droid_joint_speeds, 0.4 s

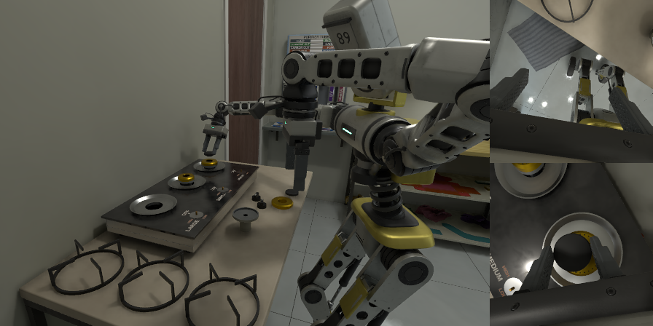R joints 93 53 -98 50 -60 73 -63, 585 -409 167, 27 38 -88, 82 -58 0, 50. L joints -15 122 41 124 -53 90 -131, 308 260 315, 0 0 -100, 0 -100 0, 110. Torso joints 402. Base. Camera 407 796 517, 1 -95 -32, -100 -2 2

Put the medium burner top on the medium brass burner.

[-0.11, -0.04, 0.02, -0.14, 0.04, -0.05, -0.10, 0.64, 0.00, 0.00, 0.00, 0.00, 0.00, 0.00, 0.00, 0.00, 0.000, 0.000, 0.000, 0.000]
